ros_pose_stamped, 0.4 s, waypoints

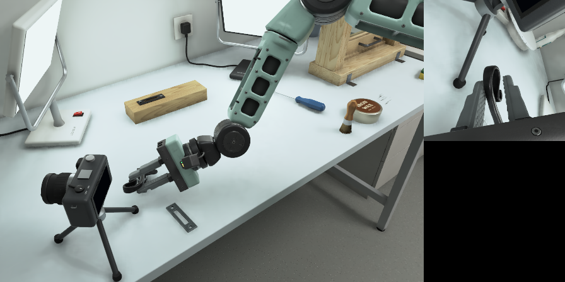R 656 457 69, 37 86 -36, 46 17 87, 24. Camera 113 663 598, 64 -48 -60, -60 -80 -1
pose: {position: {x: 0.6559, y: 0.4574, z: 0.0685}, orientation: {x: 0.310, y: 0.765, z: 0.565, w: 0.011}}
gripper: {position: 0.0243}

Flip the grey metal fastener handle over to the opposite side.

pose: {position: {x: 0.6714, y: 0.4497, z: 0.0911}, orientation: {x: 0.426, y: 0.709, z: 0.556, w: -0.076}}
gripper: {position: 0.0241}
